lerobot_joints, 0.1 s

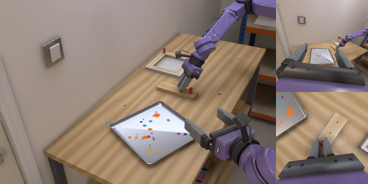R joints 86 53 74 111 43 61 31, 542 -162 42, 43 18 -88, 39 -92 0, 16. L joints 123 114 60 112 -4 -62 114, 459 380 300, 60 -80 -7, -80 -60 -5, 94. Torso joints 786. Base. Camera 503 1014 819, 17 -81 -56, -98 -17 -5
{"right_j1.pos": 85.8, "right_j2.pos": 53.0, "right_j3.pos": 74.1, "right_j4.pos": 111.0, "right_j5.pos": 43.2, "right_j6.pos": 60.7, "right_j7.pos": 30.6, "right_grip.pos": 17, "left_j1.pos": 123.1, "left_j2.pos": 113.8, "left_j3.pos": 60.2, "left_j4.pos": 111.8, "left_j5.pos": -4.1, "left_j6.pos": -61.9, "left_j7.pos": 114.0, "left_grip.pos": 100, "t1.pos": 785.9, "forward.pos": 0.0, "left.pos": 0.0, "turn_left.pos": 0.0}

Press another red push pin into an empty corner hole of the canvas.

{"right_j1.pos": 86.1, "right_j2.pos": 53.1, "right_j3.pos": 74.1, "right_j4.pos": 111.1, "right_j5.pos": 43.4, "right_j6.pos": 60.9, "right_j7.pos": 30.4, "right_grip.pos": 0, "left_j1.pos": 123.1, "left_j2.pos": 113.8, "left_j3.pos": 60.2, "left_j4.pos": 111.8, "left_j5.pos": -4.1, "left_j6.pos": -61.9, "left_j7.pos": 114.0, "left_grip.pos": 100, "t1.pos": 785.9, "forward.pos": 0.0, "left.pos": 0.0, "turn_left.pos": 0.0}
